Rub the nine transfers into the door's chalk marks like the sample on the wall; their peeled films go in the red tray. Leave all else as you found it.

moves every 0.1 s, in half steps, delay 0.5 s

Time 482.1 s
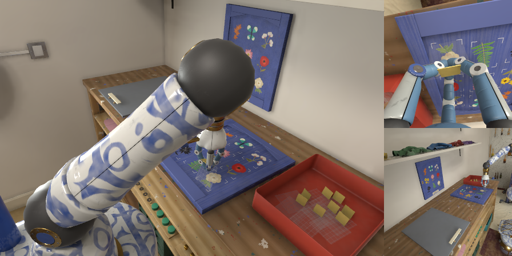C532 R516630398500600501506499600000t500494645i508502645m495505646e508534324

R598502442
R598506442e514518467
R598506442499500497500e515520469
R599506440e514520474
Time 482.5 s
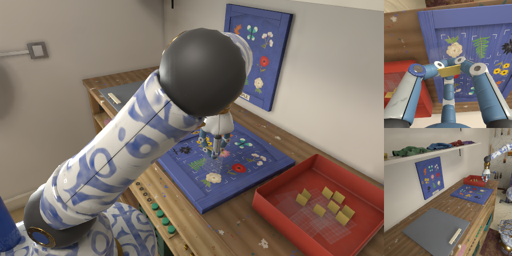C532 R523616392500600500500500600000t500494645i508502645m495505646e505532315

R598506442e513520480
R598504442e515522485
R598504442e516522488
R596504441e517524493
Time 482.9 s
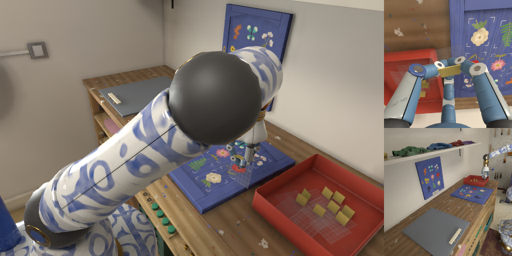C532 R543616380499600500499500600000t500495645i508502645m495505646e509537308

R598506442e519526499
R597510444e521530503
R590524449e523532508
R579542456e523536508
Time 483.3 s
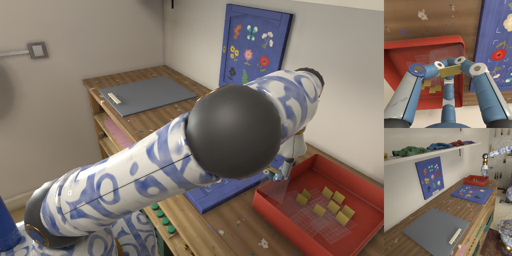C532 R562616368499600500499500600000t500495645i508502645m495505646e514544304

R553566474e519534503
R531584494
R521584507
R525576516
